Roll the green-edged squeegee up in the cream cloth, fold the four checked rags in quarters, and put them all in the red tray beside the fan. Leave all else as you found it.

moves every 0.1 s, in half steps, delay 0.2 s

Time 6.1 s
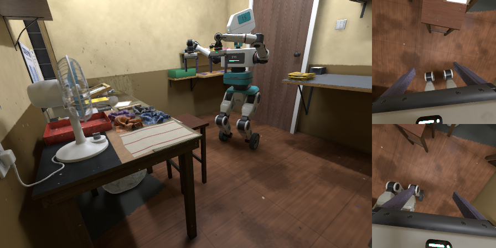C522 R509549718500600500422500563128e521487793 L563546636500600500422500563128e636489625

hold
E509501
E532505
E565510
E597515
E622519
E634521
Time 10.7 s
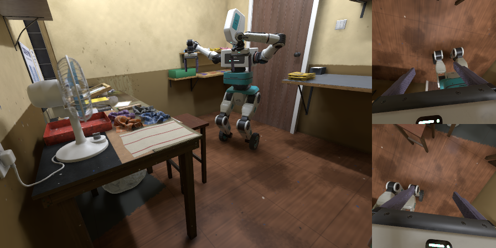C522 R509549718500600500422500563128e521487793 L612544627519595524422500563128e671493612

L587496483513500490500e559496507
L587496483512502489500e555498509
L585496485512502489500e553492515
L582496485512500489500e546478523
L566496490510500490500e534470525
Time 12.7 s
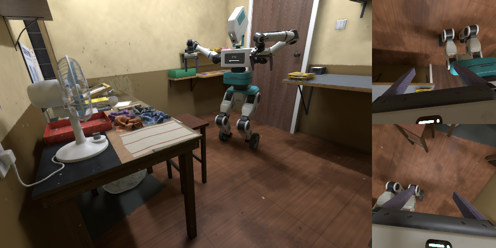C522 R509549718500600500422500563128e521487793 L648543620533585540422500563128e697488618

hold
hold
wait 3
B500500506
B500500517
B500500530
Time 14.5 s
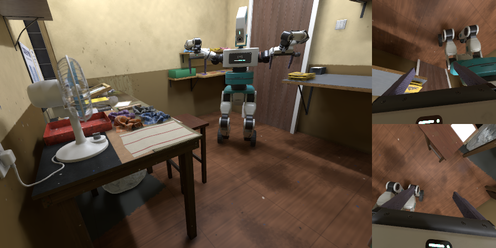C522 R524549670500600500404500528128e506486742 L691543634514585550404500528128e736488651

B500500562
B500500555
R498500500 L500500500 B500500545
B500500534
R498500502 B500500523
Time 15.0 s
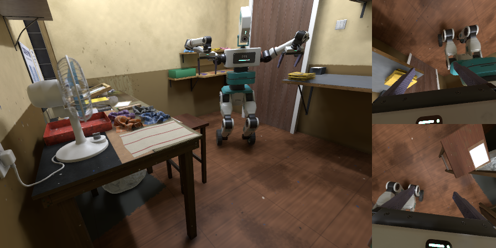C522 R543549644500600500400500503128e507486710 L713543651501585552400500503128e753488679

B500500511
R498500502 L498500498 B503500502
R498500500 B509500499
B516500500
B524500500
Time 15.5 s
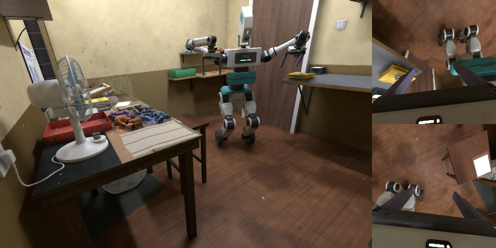C522 R550549637500600500400500495128e509487700 L719543657498585552400500495128e757488688

B532500500
B539500500
B546500501
B551500501
B556500500
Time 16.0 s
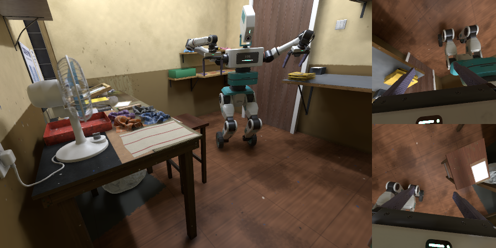C522 R550549623500600500400500495128e509487686 L720543642498585552400500495128e757488673

B560500500
B564500500
B567500500
B569500500
B570500500
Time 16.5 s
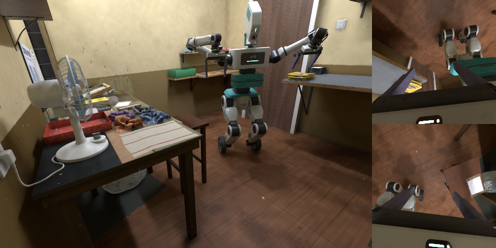C522 R552549591500600500400500495128e511487654 L721543611498585552400500495128e759488642

B570500500
B570500500
B568500501
B565500501
B562500500
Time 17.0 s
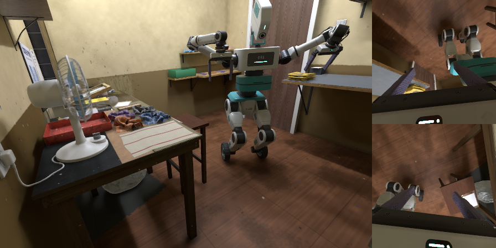C522 R554549552500600500400500495128e513487615 L723543572498585552400500495128e760488603

B558500500
B553500500
B548500500
B542500500
B535500500
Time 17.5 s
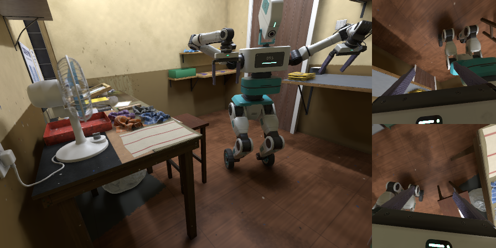C522 R555549519500600500400500495128e515487582 L725543538498585552400500495128e762488570

B527500500
B520500500
B512500500
B505500500
B502500495
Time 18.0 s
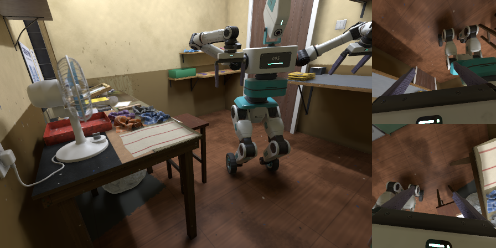C522 R556549501500600500400500495128e516487564 L726543521498585552400500495128e763488552

B504500487
B509500478
B513500469
R498500500 B516500461
L498500498 B518499453
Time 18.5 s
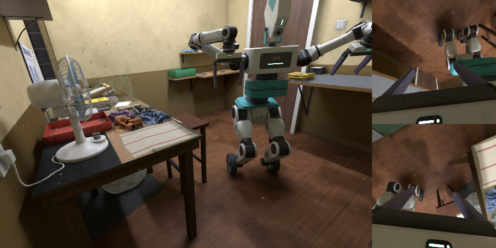C522 R553549501500600500400500499128e515487565 L723543515499585552400500499128e762488544

B521499446
R500502500 B523499439
B525498433
B527498429
R498500501 B529498425
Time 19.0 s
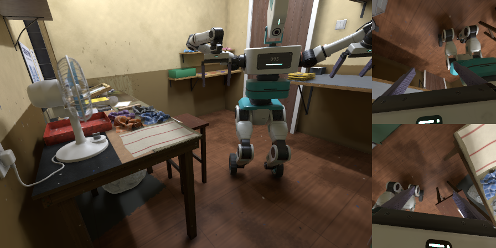C522 R537549509500600500402500518128e511487580 L706543490509585551402500517128e750487512

B530498422
B530498421
B530498420
B530497420
B530497421
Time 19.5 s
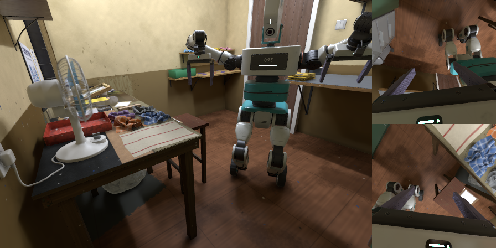C522 R515549527500600500411500545128e511487602 L672543460524585547411500545128e720487469

B529498424
B528499428
R501500501 B526499432
B524498437
B521498443
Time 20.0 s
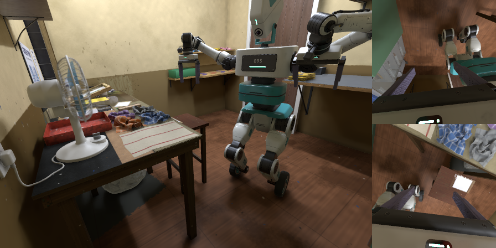C522 R500549551500600500428500569128e518487624 L630543441536585538428500569128e678487435

R500500500 B519499450
B516500458
B513500466
B509500475
R500500500 B506500484
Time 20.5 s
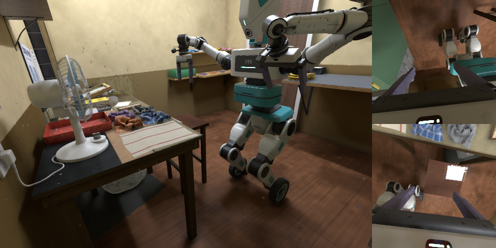C522 R493549570500600500444500583128e526487638 L598543435543585529444500583128e644487420

R499500497 L503500499 B503500493
L503500499
hold
hold
R500500500
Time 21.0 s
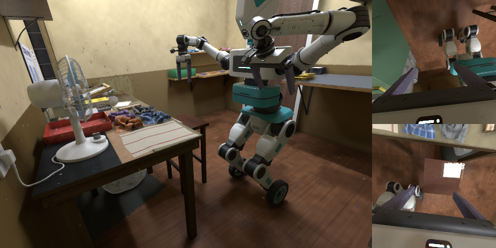C522 R492549575500600500448500586128e529487641 L590543435545585527448500586128e635488417

hold
hold
B502500500
B509500500
B519500501
B531500501
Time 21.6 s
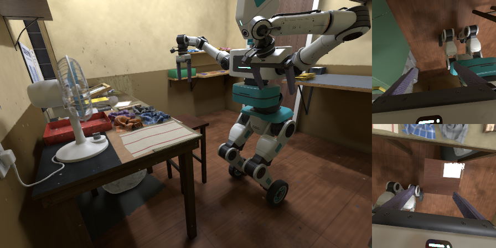C522 R492549575500600500448500586128e528487640 L590543435545585527448500586128e635488417

B542500502
B551500502
B557500502
B561500502
B564500503
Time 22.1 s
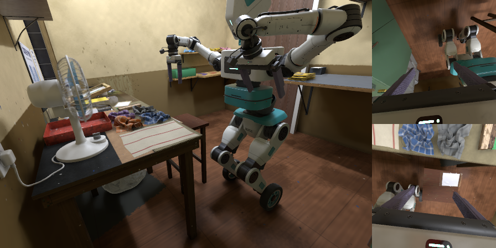C522 R474549563500600500448500585128e512487631 L572543424544585527448500585128e620488407

B564500503
B563500502
B559500502
B553500502
B544501502
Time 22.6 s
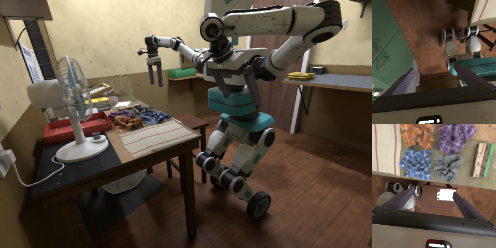C522 R443549543500600500447500585128e481487611 L543543405544585527447500585128e591488389

B535501501
B525500501
B514499501
hold
hold
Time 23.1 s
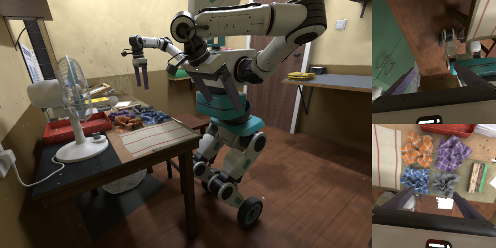C522 R426549532500600500447500585128e462487599 L526543394544585528446500584128e573488377

hold
hold
hold
hold
E500501
E493513
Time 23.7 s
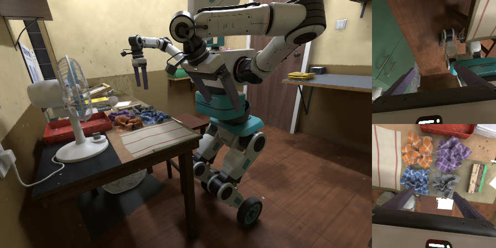C522 R426549532500600500447500585128e461487598 L527543394544585528446500584128e572488377

E483533
E476547
E479543
hold
hold
hold
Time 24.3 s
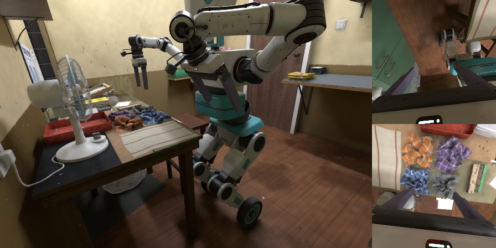C522 R426549532500600500447500585128e461487598 L526543394544585528446500584128e572488377

hold
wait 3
R500496500 L500496500
R500482500e500482500 L500482500e500482500
R500466500e500464500 L500466500e500464500
R500454500e500454500 L500454500e500456500
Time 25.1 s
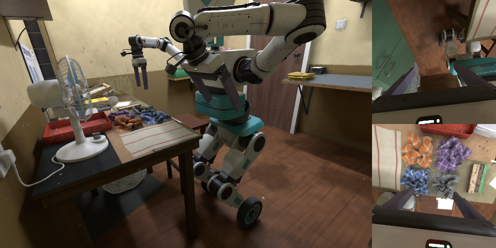C522 R426549532500600500447500585128e461487598 L527543394544585528446500584128e572488377

R500448500e501454498 L500448500e499454502
R500450500e501456498 L500452500e499456502
R500458500e500458500 L500458500e500460500
R500460500e500460500 L500460500e500460500
R500466500e500462500 L500464500e500462500
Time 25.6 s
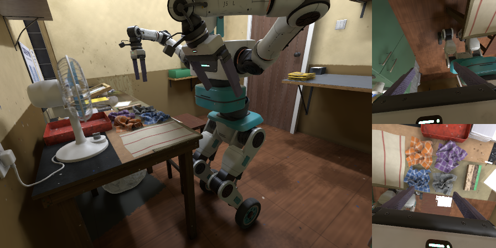C522 R426537532500600500447500585128e461475598 L526531394544585528446500584128e572476377

R500478500e497468501 L500476500e501468498
hold
hold
R500500500 L500502500
hold
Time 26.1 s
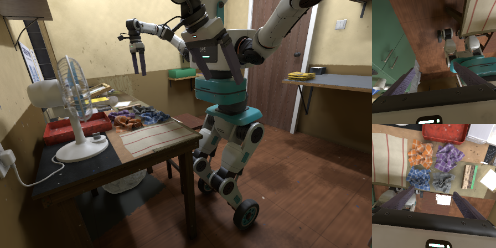C522 R426529532500600500447500585128e461467598 L526523394544585528446500584128e572467377

hold
hold
R501500498498502499500
R503502493496504499500
R504506484493506497500
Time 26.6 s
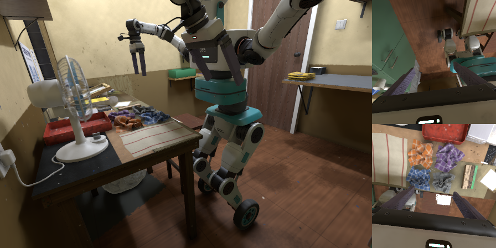C522 R426529532500600500447500585128e461467598 L526523394544585528446500584128e572468377

R506508479490510494500e499502502
R506510472486514492500e501500503
R507510464482518491500e501502503
R510510459478522489500e500506504
R510508452477526487500e500508504
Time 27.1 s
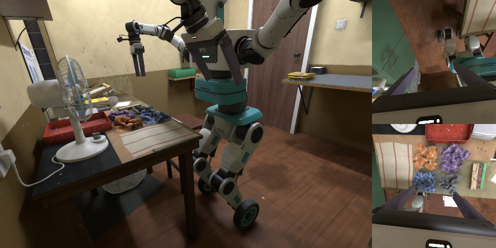C522 R427531526504599490455511589128e460467598 L526523394544585528446500584128e572468377

R510506446474532484500e500508504
R506502440471536480500e500510506
R503498437470540478500e499510508
R497494437469544475500e501510509
R489488434466550472500e503512510
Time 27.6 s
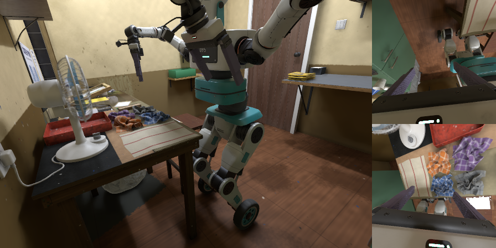C522 R429533511512593464486537592128e461469599 L526523394544585528446500584128e572468377

R480482434464556467500e503514510
R469478436463560462500e501514509
R456476442464564460500e501514509
R441474454463568456500e502516511
R426474465462572453500e502516511
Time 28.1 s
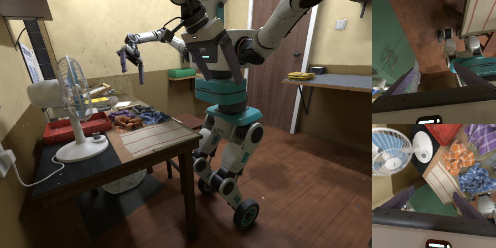C522 R424529494510571430546559567128e461472601 L526523394544585528446500584128e572468377

R409478480462576449500e501516509
R396488498461580446500e501516509
R384500522460584444500e502518511
R377514547458588441500
R376534572459590439500
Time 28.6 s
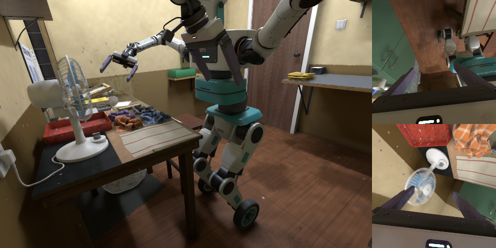C522 R400524488478543413594534494128e461475603 L526523394544585528446500584128e572468377

R378554599461594440500
R390572625461598440500
R406588650460604442500
R423596672454610441500
R445592680445616442500
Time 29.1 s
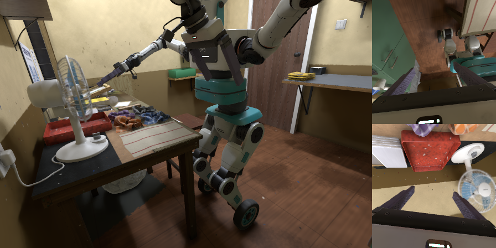C522 R368538515431540439551467421128e461480606 L526523394544585528446500584128e572467377

R467578663437614446500
R486562630431606452500
R499550596427600457500
R510542568424594458500
R519536546424588458500e500550506
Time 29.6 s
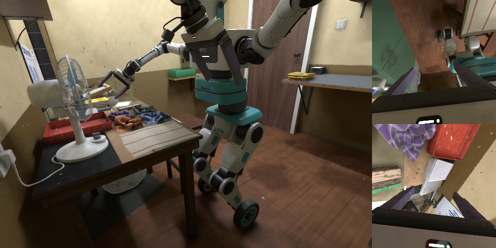C522 R358559556422562491446426459128e462489609 L526523394544585528446500584128e572468377

R519526533433580461500e499552504
R516518530454560469500e497544501 Le498502499
R516514536477540476500
R515510538491526479500
R520514538497520480500
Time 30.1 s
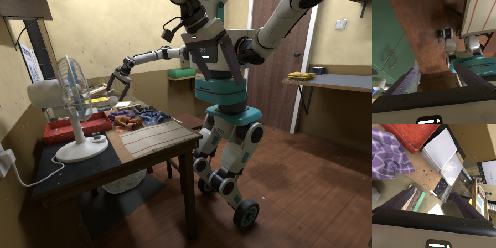C522 R362567568444583498427452548128e462501611 L526523394544585528446500584128e572468377

R520510531497518480500e493516495 Le502500501
R523508524497518480500e491514495
R521504517496516481500e490510494
R525506514496514481500e490508492
R524502511498512482500e488506491 Le499498502
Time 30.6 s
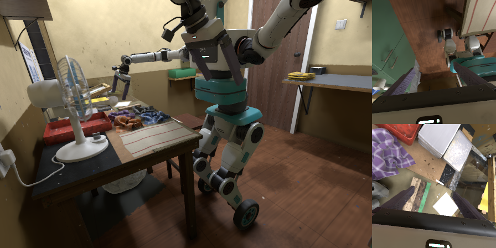C522 R367570577461592503430469564128e460505610 L526523394544585528446500584128e572468377

R523498507498510482500e486506492
R520492503498510484500e486504492
R520492503498508484500e488502491
R521490502498508484500e488498493
R519490501498508484500e488498491
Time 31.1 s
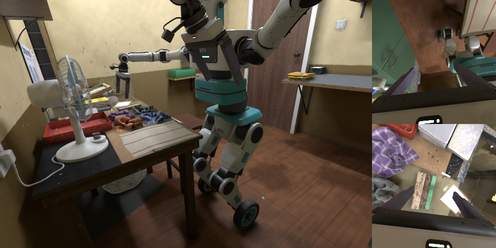C522 R374569579477597503433482572128e458507608 L526523394544585528446500584128e572468377

R517488500497506486500e490498492
R516488498498504489500e491498495
R515488499499504491500e493496495
R513488499497504490500e493498495
R513488499497504490500e490496494
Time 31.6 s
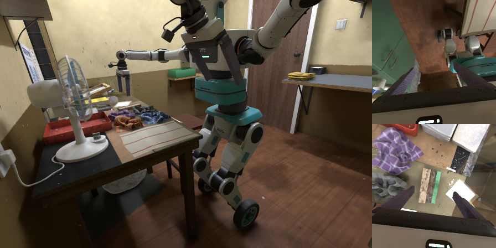C522 R379566579490600502435492576128e455506605 L526523394544585528446500584128e572467377

R511488500499502491500e493496495
R509490499500502494500e494494498
R507492498500502496500
R507492498500502496500
R504494500
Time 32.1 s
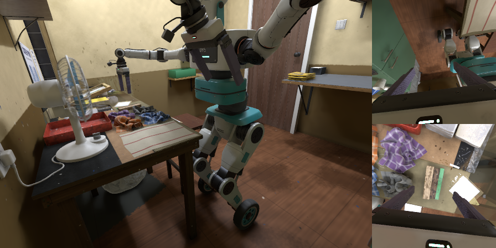C522 R382563578498600500437498578128e453505604 L526523394544585528446500584128e572467377

R502496501499500497500
hold
hold
R501518498500500500482
R501538498
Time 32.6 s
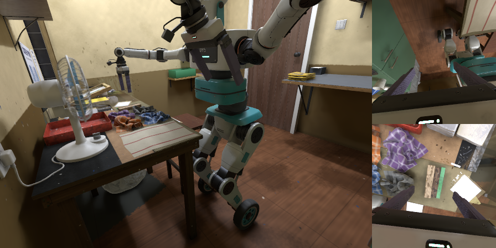C522 R383562578500600500438500578128e453505603 L526523394544585528446500584128e572467377

R498558499
R498570499
R497576497
R497574497501502503500
R498562499
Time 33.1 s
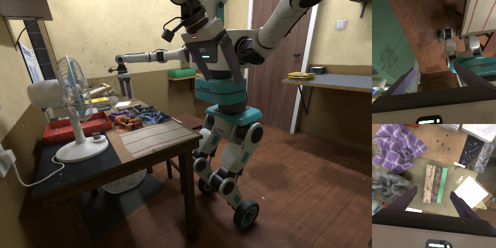C522 R382576578500600500438500578110e453506603 L526523394544585528446500584128e572467377

R500548500
R500540500
R500538500
R500528500
R500518500
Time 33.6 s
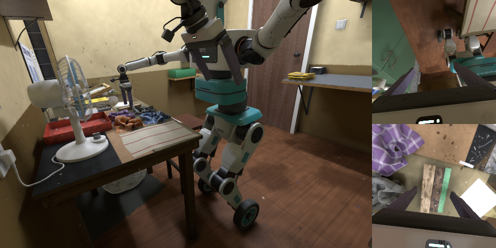C522 R382591578500600500438500579110e452510602 L526523394544585528446500584128e572467377

R500508500
hold
hold
R500500500500500500496
hold
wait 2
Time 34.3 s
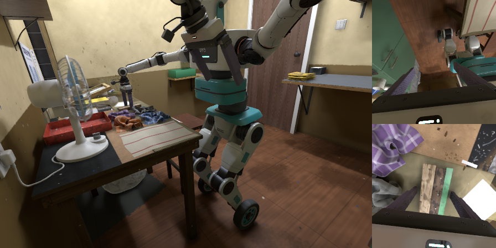C522 R382594578499600500438499579110e452511602 L526523394544585528446500584128e572467377

R500500500500500500496
hold
R500500500500500500496
hold
R500500500500500500496
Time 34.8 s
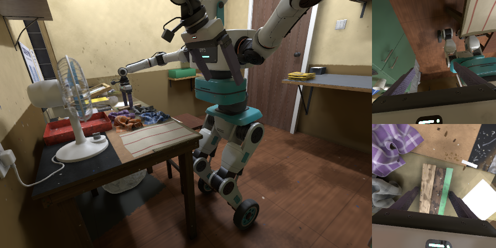C522 R382594578499600500438499579098e452511602 L526523394544585528446500584128e572467377

hold
R500500500500500500496
hold
R500500500500500500496
hold
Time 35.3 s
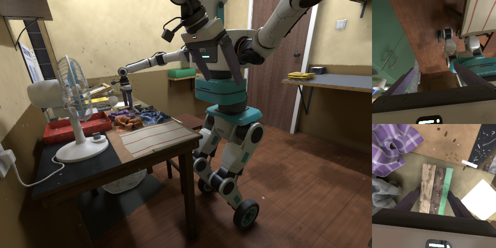C522 R382594578499600500438499579090e452511602 L526523394544585528446500584128e572467377

R500500500500500500496
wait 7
R501480498 L499504502501504503460
R501456496 L498508506500510504460
R502432494 L499512508500516504460
R506420490500498500500 L498514512502518507500
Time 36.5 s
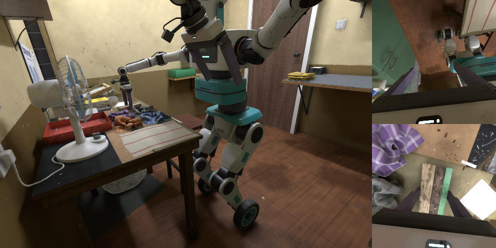C522 R382592577499600500438499579086e452510602 L526524394544586527448499586128e572468377

R514424480501494498500 L496516511503520508460
R522436466501490498500 L496518511502520507460
R531454448500484500500 L496518511502520507460
R539468433498478499500 L496516511503520510480
R545478427499474497500e496494499 L496516511503518510500
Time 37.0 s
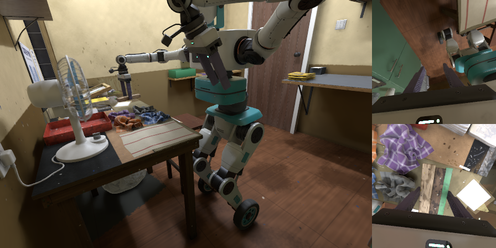C522 R386573571499600501434499575086e454507604 L525528397543588520465496594050e571469376

R544484425499472497500e491494495 L496518511502518507500
R544492425500472500500 L496516511502520507500
R544500425500472500500 L496516511501520509500
R546502426499472497500 L496516511501520509500
R546502426499472497500 L496516511503520508500
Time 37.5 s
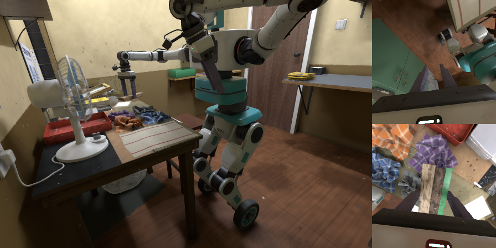C522 R398569551499600501417499556086e453506603 L524533400539591514484492598041e571470376

R544502425500472500500 L494516510503520508500
R545502423500472500500 L496516511502518507500
R545502423498472499500 L495518513502518507500e500498500
R544502425499472497500 L493516512503520510500
R544502425499472497500e470504456 L493516512503520510500
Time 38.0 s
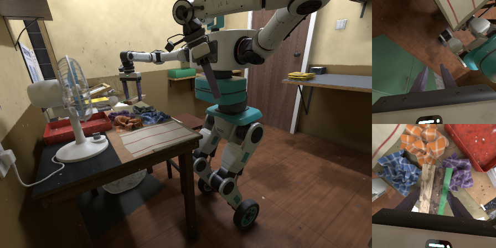C522 R410569530499600501405499532086e447508597 L523537404535593509503490599041e571471375

R545500423500472500500 L496516511502520507500
R545500423500472500500 L496516511502520507500
R546502426498472499500 L495516513503520508500
R546502426498472499500 L495518513503518508500
R544502425500472500500 L496516511501518509500
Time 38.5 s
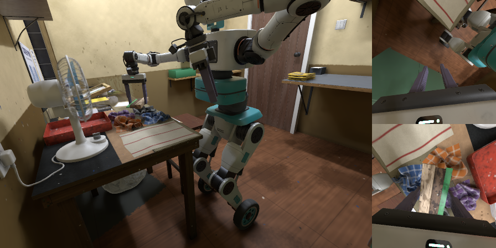C522 R422570509500600501400500505086e438510583 L521542407529596504523489597041e571472375

R544502425500472500500 L493516512501520509500
R544502425498472499500e481504426 L493516512502520507500
R544502425498472499500e485500423 L495516513502520507500
R544500425498472499500 L495516513503520508500
R547500424500472500500 L495516513503520508500
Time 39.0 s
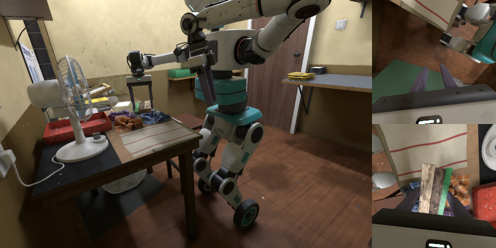C522 R435571488500600500402500478086e432513565 L520546410522597501542490590041e571473374

R544504425500472500500 L495516513501520509500
R542518430498478499500 L493516512501520509500e503500499
R540532434498484499500 L495516513503520508500e504500500
R540542436500488500500 L495516513503518508500
R538544435500488500500 L493516512502518507500
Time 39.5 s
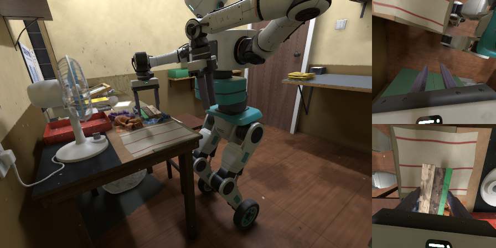C522 R447574468500600500410500456086e430515543 L518551414515599499559492580041e570475373

R536542439498490499500 L495516513502520507500
R534542446497492501500 L494514515503520510500
R521538467497494501500 L495514513503520510500
R506534490 L493516512502520507500
R497532501 L494516515502520507500
